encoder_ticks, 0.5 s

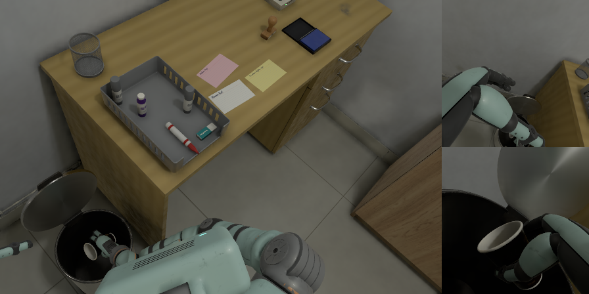R joints 64 17 -77 54 -16 -57 138, 628 -25 336, 37 15 -92, 93 -10 36, 46, tips 13 10 104, 17 69 106, 3 69 105. L joints 121 88 -46 128 118 -89 156, 538 117 984, 18 -80 -57, -85 -42 32, 81, tips 13 10 103, 18 -89 104, 3 -89 105. Torso joints 21. Camera 241 57 1583, 27 -46 -85, -70 -69 15
2779,2237,1173,2660,1865,1398,3618,46,13,10,104,17,69,106,3,69,105,3421,3047,1525,3500,3391,1032,3819,81,13,10,103,18,-89,104,3,-89,105,21

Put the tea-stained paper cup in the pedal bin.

2779,2237,1173,2660,1865,1398,3618,52,12,7,104,17,72,106,3,72,105,3421,3047,1525,3500,3391,1032,3819,81,13,10,103,18,-89,104,3,-89,105,21
